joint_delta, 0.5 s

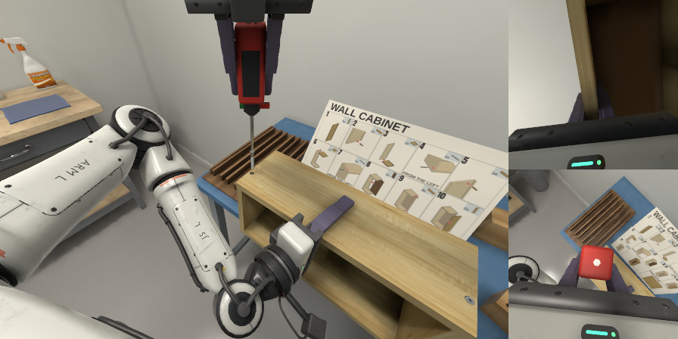R joints 129 -9 -88 64 -75 89 -122, 465 141 384, 40 13 -91, 31 -95 0, 42. L joints 86 15 -127 131 -29 -93 24, 434 -60 182, 85 -52 0, 0 0 -100, 16. Torso joints 395. Base. Camera 149 27 502, 70 24 -68, 33 -94 0

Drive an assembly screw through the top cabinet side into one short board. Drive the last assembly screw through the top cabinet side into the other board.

R489511495534492485515490 L500500501501501499499484 B500500500
